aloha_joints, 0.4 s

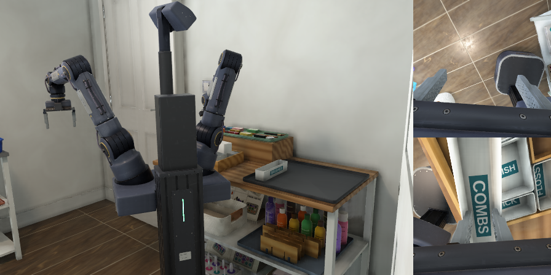R joints 52 -2 41 127 -24 53 -15, 300 -297 144, -1 -1 -100, 32 -95 1, 30. L joints 19 9 -3 82 -18 82 -20, 400 437 275, 0 0 -100, 0 -100 0, 110. Torso joints 484. Base. Camera -1397 293 552, 93 -31 -21, -32 -95 -2
[0.325, 0.152, -0.051, 1.438, -0.320, 1.428, -0.349, 1.00, 0.905, -0.035, 0.715, 2.218, -0.417, 0.933, -0.260, 0.27, 0.484, 0.000, 0.000, 0.000]

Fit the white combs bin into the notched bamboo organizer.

[0.325, 0.152, -0.051, 1.437, -0.320, 1.428, -0.349, 1.00, 0.615, 0.339, 0.820, 2.026, -0.684, 1.071, 0.031, 0.34, 0.484, 0.000, 0.000, 0.000]
